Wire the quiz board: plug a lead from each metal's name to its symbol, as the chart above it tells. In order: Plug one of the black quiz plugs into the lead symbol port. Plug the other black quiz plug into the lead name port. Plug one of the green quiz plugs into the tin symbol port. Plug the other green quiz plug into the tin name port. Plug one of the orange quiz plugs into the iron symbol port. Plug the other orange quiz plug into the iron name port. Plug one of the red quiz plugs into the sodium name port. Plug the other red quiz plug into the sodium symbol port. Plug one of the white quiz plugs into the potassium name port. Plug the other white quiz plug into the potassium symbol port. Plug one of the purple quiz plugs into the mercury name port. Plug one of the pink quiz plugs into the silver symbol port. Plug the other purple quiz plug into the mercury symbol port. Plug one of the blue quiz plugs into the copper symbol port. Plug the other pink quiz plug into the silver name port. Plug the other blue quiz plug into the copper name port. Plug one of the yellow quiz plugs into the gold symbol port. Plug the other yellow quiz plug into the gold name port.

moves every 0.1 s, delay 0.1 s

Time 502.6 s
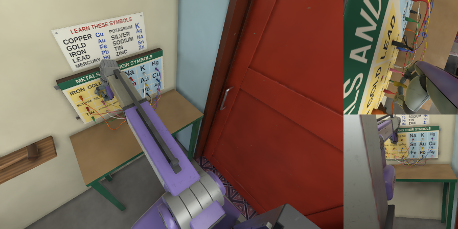C548 R392647414415551489548585519000t518536605i519558604m507532572r492529565l483531558e435602390

R502499499
hold
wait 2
R499499503
R498498506t501507496i501494496
R497498508i501493496m500500499
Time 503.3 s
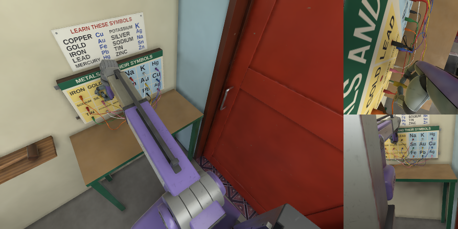C548 R392647415415551489548585519000t518536605i519558604m507532572r492529565l483531558e435602391

R497498508r500500498l501500500
R497499506499501500500m500500498
R497499505
R497499504
R498499504
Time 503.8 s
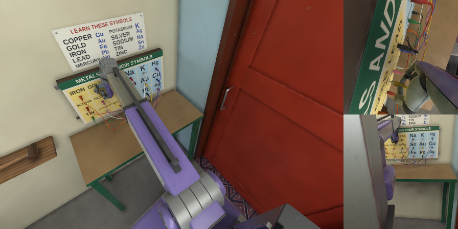C548 R390647418415551489549585518000t518536605i519557603m507532570r492529564l483531557e433601394

hold
R500499501501500500500t501508495i501493496
Rt502509494i502491495
Rt502511493i502490494
Rt502512492i502489493
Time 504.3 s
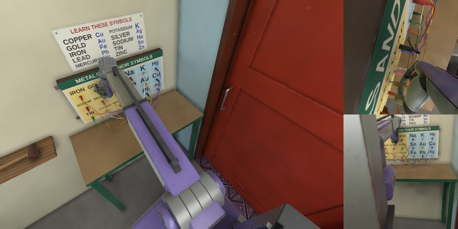C548 R389647419415551489549585519000t517537604i520557603m507532570r492529564l483531557e433601394

R501499500t502514491i502487492
R503499497t502515491i501487492
R504499495t502512493i500491495
Rt501508495i500494497l500500499
hold
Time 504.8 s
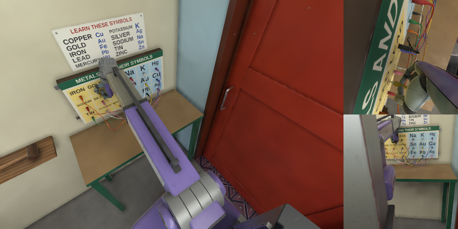C548 R390647418415551489549585519000t517537605i520556603m507532570r492529564l483531557e433601393

Rl501500500
hold
hold
R501500498500500499500
hold
R499500500
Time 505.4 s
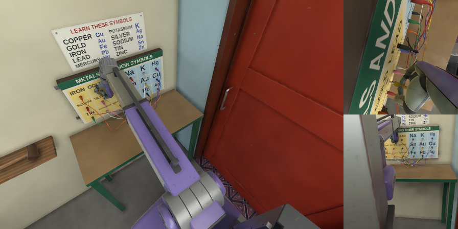C548 R390647417415552489549585519000t517537605i519556603m507532570r492529564l483531556e433601393

R498500503
R498499504
R498499504
hold
Rt502509495
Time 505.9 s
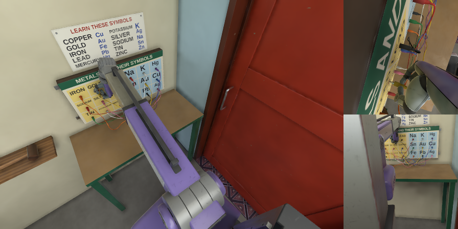C548 R389647418415552489550585519000t516537605i519556603m507532570r492529564l483531556e432601394

Rt503510494i502491495
Rt503512493i502490494
Rt503513492i503489493
R501499499t503515490i502487491
R503499497t503516490
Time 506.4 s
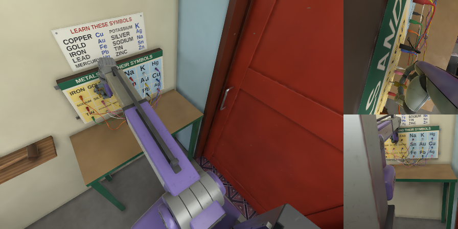C548 R389647419415552489550585519000t516537605i519556603m507532570r492529564l483531556e432601394

R504499495t502512493i502490494
Rt501508495i501494496
hold
hold
hold
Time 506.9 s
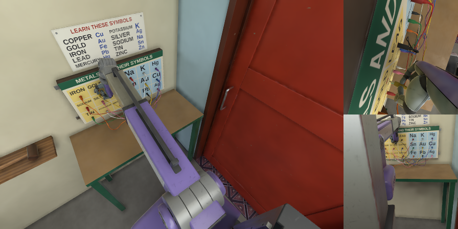C548 R390647417415552489550585519000t517537605i519556603m507532570r492529564l483531556e433601393

R500499500
R499499501
R499499502
R499499503
R499499503
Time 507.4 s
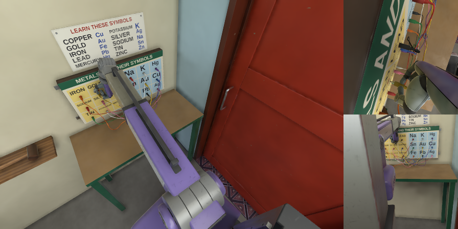C548 R389647418415552489550585519000t517537605i519556603m507532570r492529564l483531556e432601394

R499499502
Rt502509495i502493496
Rt502510494i502491495
Rt503512493i502490494
Rt503513492i501489493
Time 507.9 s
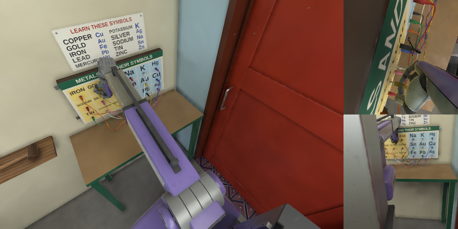C548 R389647419415552489550585519000t516537604i521556603m507532570r492529564l483531556e432601394

R501499499t503515490i501487491
R503499496
R504499495t502512493i502490494
Rt502508495i501493496
hold
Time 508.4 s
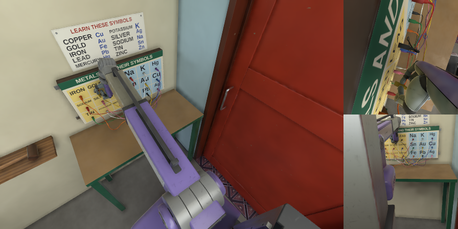C548 R390647417415552489550585519000t516537605i519557603m507532570r492529564l483531556e433601393

hold
hold
R502495501
R503492502
R502492503
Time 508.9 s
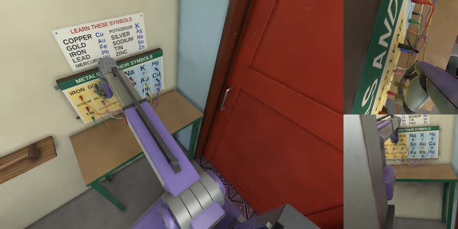C548 R390646418415552489550585519000t517537604i519557603m507532570r492529564l483531556e433600393

R500496503
R499499503
R498499503
R499499502
hold
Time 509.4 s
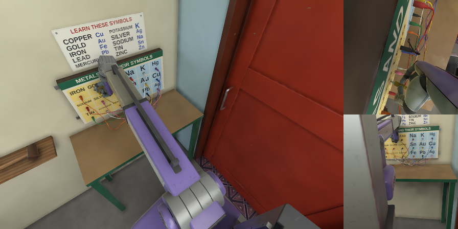C548 R389645419415552489550585519000t517537604i519557604m507532570r492529564l483531556e432600395

hold
Rt501508496
hold
R500499500
hold
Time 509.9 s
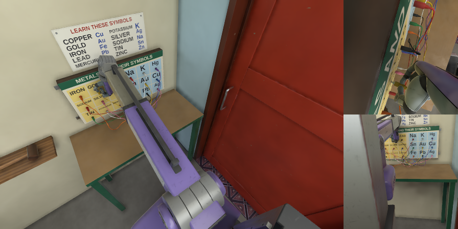C548 R389645420415552489550585519000t517537605i519557604m507532570r492529564l483531556e432600395

hold
hold
R501501501507497504500
R501503502512495508500
R501503502510496507500
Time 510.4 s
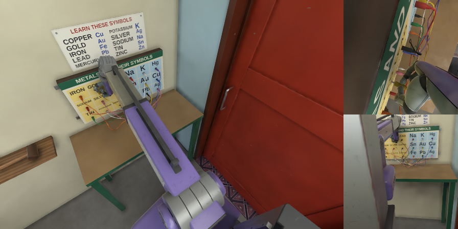C548 R389646420413549490545585527000t516537605i519557604m507532570r492529564l483531556e434602393

R499501502t502509494i502492495
R499500502501500501500t502509495
Rt503510494i502491495
Rt503511493i501490493
Rt503513492i501488492
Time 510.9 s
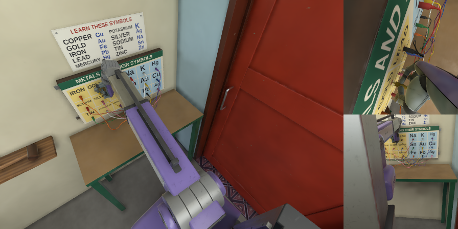C548 R389646421412546491542585531000t516537604i521556603m507532570r492529564l483531556e435603392

Rt503514491i501487491
Rt504520486i502482486l501500501
Rt505522484i504481485
R500499501
R498499503t505522483
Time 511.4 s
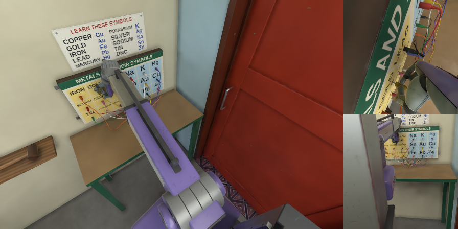C548 R389646421412546491542585531000t516537605i519556603m507532570r492529564l483531556e435603392

R497499504
R496500505
R497500505
R496500506
R495500507
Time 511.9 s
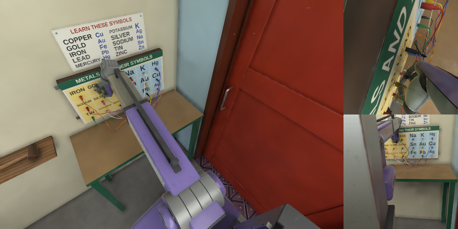C548 R391648426412546491542585531000t516538605i519556603m507532570r492529564l483531556e437605397

R494500508
R494500507
hold
hold
R499499501
R502499498t505517489i503485489
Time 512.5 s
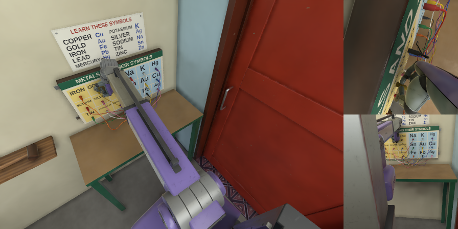C548 R390648427412546491542585531000t515538604i519557604m507532570r492529564l483531556e436605399

Rt502506497i501494497l500500501
R502499498t499500500i500501500r500500499l499500500
Rt499499500r501500500l501500500
Rt499499500r500500501l501500500
Rt500498500i500502500r499500500l501500500
Rt500496501i499504501r499500500
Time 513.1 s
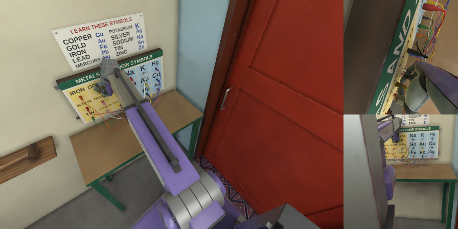C548 R388646423412546491542585531000t515536605i519558604m507532570r493529564l483530556e434603394

Rt500492500i498509502m500501505r499500503l500500503
Rt501494500i498507501m500502509r500501506l500501508
Rt502497499i499504500m500500509l500500507
R502498500m500500508l500501509
R508495501t502499499i500502500m500501506r499500505
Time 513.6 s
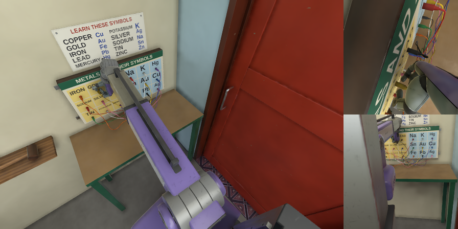C548 R388646423412546491542585531005t516530604i518566605m507533579r492530570l482530564e434603394

R513492502m500501505r499500505
R516493496r499500505l500502504
R515496489t500499500m499501503r500501503l500501502
R518498478r500501502l500501502
R522498472m500501502r500501501l501501502
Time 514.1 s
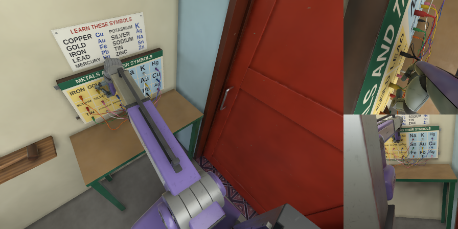C548 R394644419412546491542585531008t518528604i518568605m506534585r492530577l482532569e440601390

R529497466m500502501
R532497464
R535495464501500499500m500501501l500500501
R537493466502500497500
R539490470505501494500
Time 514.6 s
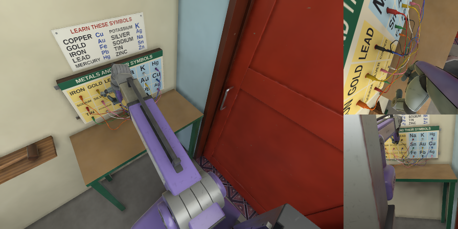C548 R409642403412548492543584532009t517528604i518568605m506536587r491531578l482532570e454600372

R538489475507501491500
R532487483508501490500
R524486490507502490500
R515486497506502492500
R509487499504501494500
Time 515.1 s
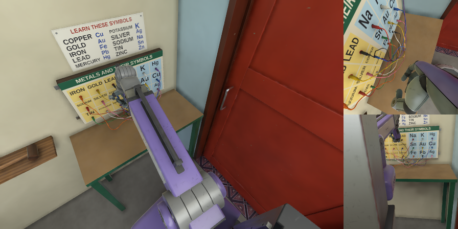C548 R423637395420560501556573540009t517528604i518568605m507536587r491531578l482532570e460594359

R504491500
hold
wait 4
R501500501
hold
hold
